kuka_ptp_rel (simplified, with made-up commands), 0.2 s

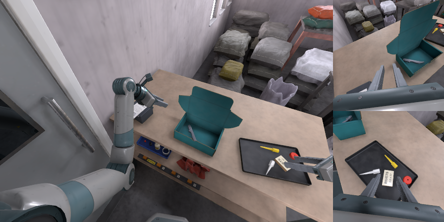R joints -2 30 34 102 55 -95 -50, 490 -539 64, 46 30 -84, 54 -84 0, 59. L joints 26 -3 3 110 28 -103 -35, 669 106 189, 46 -50 -73, -73 -68 0, 30. Torso joints 855. Base. Camera 132 9 738, 66 10 -75, 14 -99 0

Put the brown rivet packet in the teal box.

R: PTP_REL {A1 0.84, A2 -0.45, A3 -1.33, A4 -1.45, A5 -0.96, A6 1.17, A7 -0.42}
R: GRIP(54.9)
